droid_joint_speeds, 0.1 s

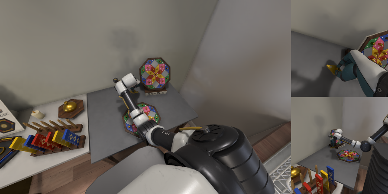R joints 32 -2 81 -27 -80 38, 593 -281 863, 2 -2 -100, 77 -64 3, 2, tips 15 34 124, 16 57 126, 6 45 62, -10 43 56, -22 42 51. Torso joints 338. Base. Camera 78 -46 1435, 53 -37 -76, -55 -84 2

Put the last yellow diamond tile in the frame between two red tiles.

[-0.32, 0.13, 0.60, 0.59, -0.02, -0.78, 1.00, 0.000, 0.000, 0.000, 0.000, 0.000, 0.000, 0.000, 0.000, 0.000, 0.000, 0.000, 0.000, 0.000, 0.000, 0.000, 0.000, 0.000, 0.000, 0.00]
